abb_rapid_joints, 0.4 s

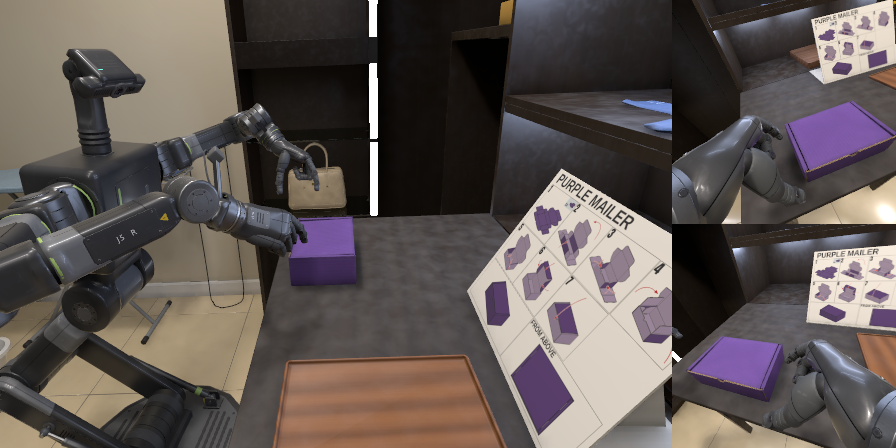R joints 104 71 -86 117 94 -47 61, 480 -176 141, -2 66 -75, 100 4 0, 57, tips 15 -3 124, 15 96 125, 7 44 74, -10 41 66, -22 39 59. L joints 110 58 -84 124 74 -67 84, 470 133 148, 7 -43 -90, -100 -7 -4, 57, tips 15 2 124, 15 -96 125, 6 -44 74, -10 -40 66, -22 -39 59. Torso joints 232. Base. Camera 664 -920 484, -9 92 -39, 100 8 -4
T_ROB_R: MoveAbsJ [104.1,70.6,-85.5,117.1,93.8,-46.7,60.8], vmax, fine, tool0;
T_ROB_R: g_MoveTo 57.5;
T_ROB_R: Set_thumb [14.7,-2.7,124.2];
T_ROB_R: Set_index [15.0,96.1,125.3];
T_ROB_R: Set_middle [6.6,43.5,74.4];
T_ROB_R: Set_ring [-9.7,40.6,65.7];
T_ROB_R: Set_little [-21.6,39.3,59.2];
T_ROB_L: MoveAbsJ [110.0,58.1,-84.1,124.2,74.0,-67.1,84.4], vmax, fine, tool0;
T_ROB_L: g_MoveTo 57.0;
T_ROB_L: Set_thumb [14.7,2.4,124.4];
T_ROB_L: Set_index [14.6,-95.6,125.0];
T_ROB_L: Set_middle [6.0,-43.5,73.7];
T_ROB_L: Set_ring [-10.3,-39.9,65.9];
T_ROB_L: Set_little [-21.6,-38.8,59.3];
Set_torso [232.1];
Set_base [0.0,0.0,0.0];

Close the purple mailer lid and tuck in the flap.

T_ROB_R: MoveAbsJ [105.6,72.9,-83.8,116.7,98.9,-50.5,55.3], vmax, fine, tool0;
T_ROB_R: g_MoveTo 57.7;
T_ROB_R: Set_thumb [14.8,-1.8,124.2];
T_ROB_R: Set_index [15.1,95.8,125.2];
T_ROB_R: Set_middle [6.6,43.5,74.5];
T_ROB_R: Set_ring [-9.8,40.6,65.4];
T_ROB_R: Set_little [-21.4,39.3,59.2];
T_ROB_L: MoveAbsJ [109.9,64.6,-82.2,122.0,82.5,-64.3,76.7], vmax, fine, tool0;
T_ROB_L: g_MoveTo 57.4;
T_ROB_L: Set_thumb [14.7,1.9,124.3];
T_ROB_L: Set_middle [6.0,-43.5,73.8];
T_ROB_L: Set_ring [-10.4,-40.5,65.1];
T_ROB_L: Set_little [-21.3,-38.9,59.3];
Set_torso [233.2];
